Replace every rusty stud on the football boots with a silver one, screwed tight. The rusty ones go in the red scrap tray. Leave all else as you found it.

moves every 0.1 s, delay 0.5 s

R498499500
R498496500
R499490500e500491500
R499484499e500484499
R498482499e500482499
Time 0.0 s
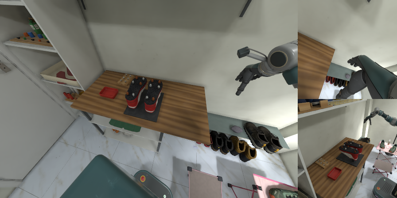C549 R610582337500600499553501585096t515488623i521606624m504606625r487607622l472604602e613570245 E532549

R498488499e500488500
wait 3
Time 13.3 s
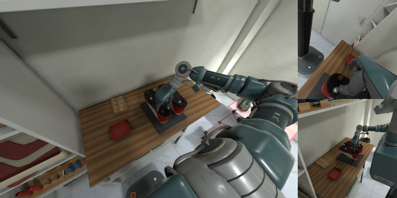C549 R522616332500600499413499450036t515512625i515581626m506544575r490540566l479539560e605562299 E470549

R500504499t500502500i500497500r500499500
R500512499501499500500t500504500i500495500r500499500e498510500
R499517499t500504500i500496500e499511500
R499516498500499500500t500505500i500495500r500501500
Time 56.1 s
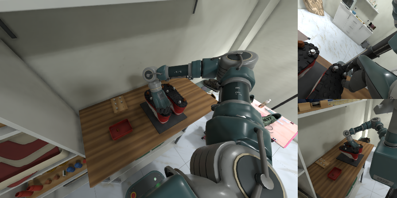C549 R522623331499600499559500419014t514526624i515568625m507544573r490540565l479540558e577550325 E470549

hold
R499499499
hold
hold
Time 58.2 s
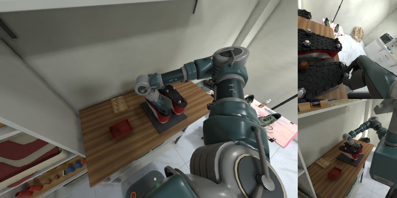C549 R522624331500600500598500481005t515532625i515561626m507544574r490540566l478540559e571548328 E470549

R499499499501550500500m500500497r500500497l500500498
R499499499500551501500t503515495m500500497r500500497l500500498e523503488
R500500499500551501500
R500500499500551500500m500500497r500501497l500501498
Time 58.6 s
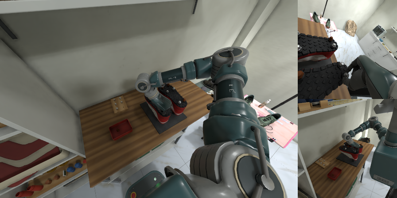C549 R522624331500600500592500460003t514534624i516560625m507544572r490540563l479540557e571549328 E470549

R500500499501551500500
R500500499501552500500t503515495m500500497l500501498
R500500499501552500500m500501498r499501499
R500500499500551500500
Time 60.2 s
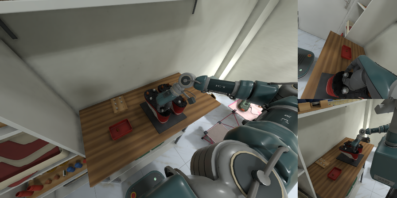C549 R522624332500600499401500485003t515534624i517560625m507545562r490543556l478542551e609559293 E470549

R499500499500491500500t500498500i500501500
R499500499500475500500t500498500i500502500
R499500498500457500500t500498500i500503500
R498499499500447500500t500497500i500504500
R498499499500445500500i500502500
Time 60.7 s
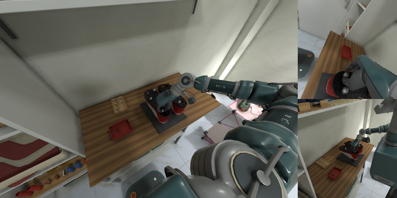C549 R522624332500600500401500484005t515533624i517561625m507545562r490543556l478542551e609559293 E470549

R499499498500445500500t500497500i499501500m500499505r500500503l500499501
R500499498500445500500i499501500m500498507r500498506l501498505
R500499498500445500500t500498500m500498507r500499504l500498504
R500499498500444499500m499500506r500498505l501499506
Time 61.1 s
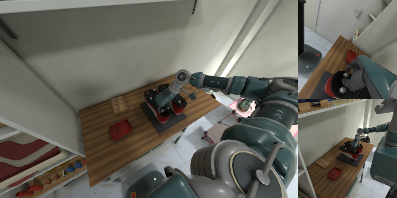C549 R522624332500600500412500452009t515531624i517564625m507545562r490543556l478542551e604558301 E470549

R499499498500444499500m499501504r500499504
R499499498500445499500m500501503r500498503l501499504
R500499498500445499500r500500502l500500502
R501499498501445499500r500500502l500500501
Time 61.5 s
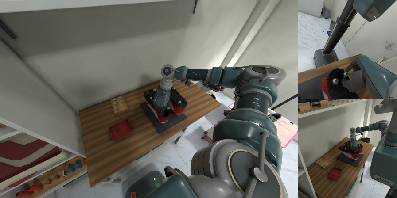C549 R522624332500600500460500408012t515528624i516566625m507544565r490543558l478541551e591556315 E470549

R500499498501445499500
R500500498500445499500
R500500499500445499500
R500500499500449500500e492466501
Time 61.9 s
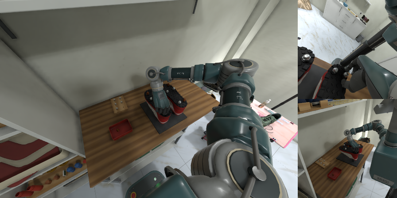C549 R522624331499600500536500407014t515527624i516567625m506543573r490541564l479540558e579556324 E470549

R500499498500467500500
hold
hold
R500500500500500500500
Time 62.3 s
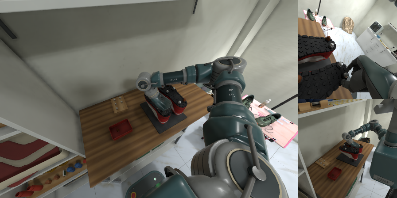C549 R522624331500600500594500467014t515527624i516567625m507543574r490540566l479539560e573556327 E470549

hold
hold
R499499498501496500500t500504500i500495500
R499499498500491500500
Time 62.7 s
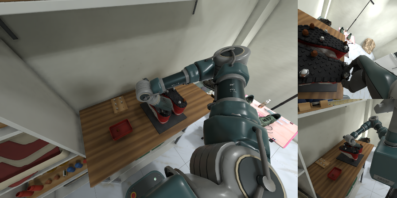C549 R522625331500600500599500515014t515527624i516567625m507543574r490540566l479539560e571548328 E470549

R500499498500491500500t500504500i500495500
R500499499500494500500t500504500i500495500
R500499499500498500500i500495500
R499499499500502500500t500501500
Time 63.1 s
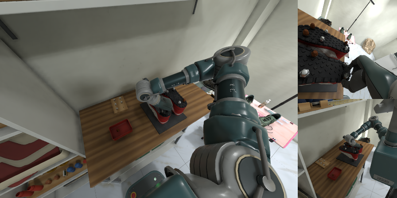C549 R522625331500600500599500515014t515527624i516567625m507543574r490540566l479539560e571548328 E470549

R499499498501506500500t501505499i501493498r500500499
R499500498501509500500t501511496i502488495m500500497r500500497l500500497
R499500498500517500500t502516494i503483493l501500497
R498500499500526500500t502515495i503484494m500500497r500500497
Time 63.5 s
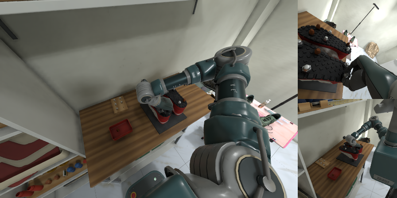C549 R522625331500600500597500525006t515531624i516561626m507543574r490540566l479539560e572548327 E470549

R498499499500538500500t502515495i503484494m500500497r500500497l501501498e498502501
R498499499500547500500m500500497l500500498
R498499499500552500500m500500497r500500497l500500498
R499499499500553500500m500500497l500500498e512504495
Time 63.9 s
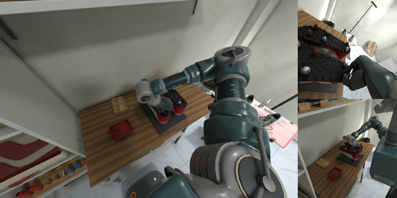C549 R522625331500600500598500519004t515532624i516559626m507544573r490540565l479539559e571548327 E470549

R499499499501553501500m500500497r500501497l500501498
R499499499501553501500
R499499499501553501500m500500497r500501498l500501498
R499499500500553500500
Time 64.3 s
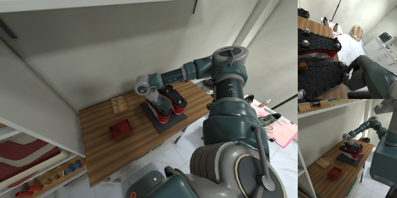C549 R522624331500600500596500471003t515533623i516559625m507544569r490540561l479540555e570548328 E470549

R499499500500553500500
R499500500500553500500m500501499r499501499l500501499e534504475
R499500499501553501500
R500500499501553500500
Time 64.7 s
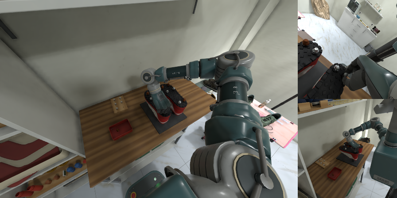C549 R522624331500600500551500414003t515533624i517559625m507544565r490541558l479541553e576551325 E470549

R500500499501553500500
R500500499501553500500
R500500499501553500500
R500500499500549500500
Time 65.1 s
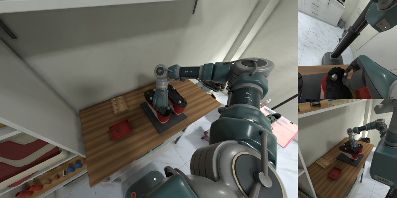C549 R522624331501600499480500402004t515533624i517559625m507544563r490542557l478541551e588553318 E470549

R500500499500532501500
hold
Rt504515496r500501499
R499500499500500500500
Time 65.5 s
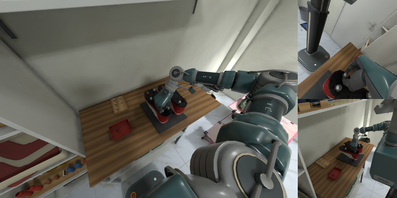C549 R522624332501600500419500442004t515533624i517559625m507545562r490542556l478542551e602557303 E470549

hold
hold
R500500498500499499500t501508498i501492498
R500500498500498499500t499500500i500499500
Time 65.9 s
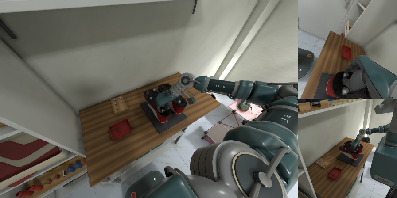C549 R522624332499600500401499485004t515533624i517559625m507545562r490542556l478542551e609559293 E470549

R500500498500496500500t500499500i500501500
R499500499500491500500t500498500i500501500
R499500499500474500500t501498500i500502500
R499500499500457500500t501497500
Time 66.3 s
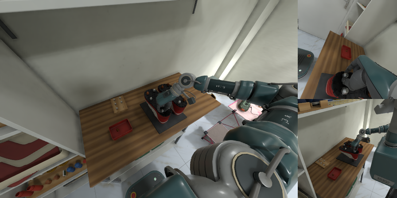C549 R522624332499600500401499485004t516533624i517559625m507545562r490543556l478542551e609559293 E470549

R499499499500447500500t500496500i499506499m500499504r500499504l500499503
R498499499500445500500i499506499
R499499498500444500500i499504500m499500507r500497504l501498505
R499499498500445500500m499500506r500499505l500499503
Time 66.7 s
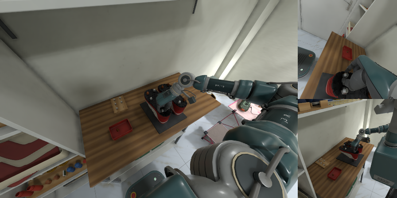C549 R522624332500600499402500479007t515531624i516561626m507545562r490543556l478542551e608558294 E470549

R500499498500445500500i500499500m500500503r500499505l500500503
R499499498500445499500m500500502r500500504l500500502e461482527
R500499498500445499500m500500502
R500498499501445499500r500500501l501500501
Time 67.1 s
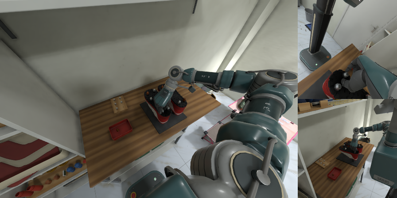C549 R522624332500600500436500423013t516527624i516567625m507544566r490542559l478541553e598556308 E470549

R500499498500445499500m500500502r500500501l501500501
R500499498500445499500m500500502e478493511
R500500498500445499500l500499501
R500500498500445500500
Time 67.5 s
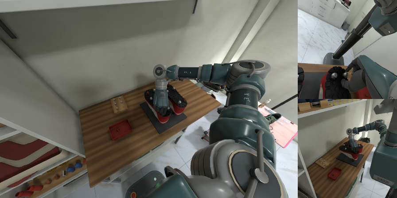C549 R521624331499600500508500400014t516527624i515568625m506544571r490540565l478540557e584554321 E470549

R501500499500445500500
R501499499500449500500e503495498
R500499498500467499500
R499499498500486500500
